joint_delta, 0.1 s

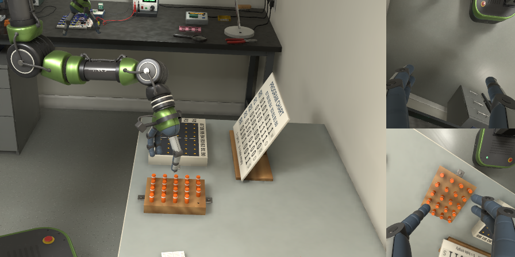R joints 38 -1 97 -27 -66 -135, 390 -522 138, 0 0 -100, -19 98 0, 75, tips 0 -47 146, 12 46 147, -12 46 147. L joints 41 33 50 -27 -113 -45, 442 593 139, 0 0 -100, -100 0 0, 126, tips 0 75 145, 12 -74 147, -12 -74 147. Torso joints 845. Base. Camera -85 -1660 895, 39 79 -47, 91 -41 5

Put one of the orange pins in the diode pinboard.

R498503498499499502499t500503500i500497500m500497500 L500501499500500500500 B500500500
